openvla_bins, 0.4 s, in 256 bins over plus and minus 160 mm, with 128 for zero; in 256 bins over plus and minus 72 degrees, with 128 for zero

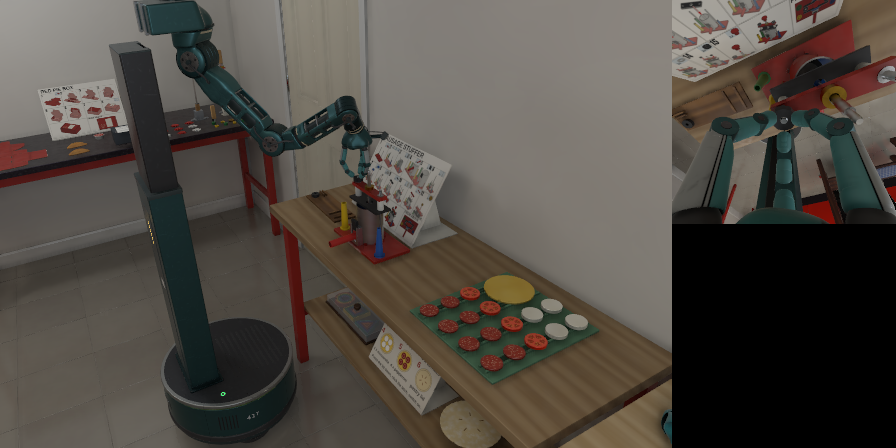R 73 -171 1770, 5 89 46, -42 43 -80, 21, tips 0 -19 152, 17 10 152, -17 10 153. Base. Camera 906, -5 -89 -46

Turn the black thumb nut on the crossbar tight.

128 134 131 129 143 136 37 128 128 128 128 128 128 128 128 128 128 128 128
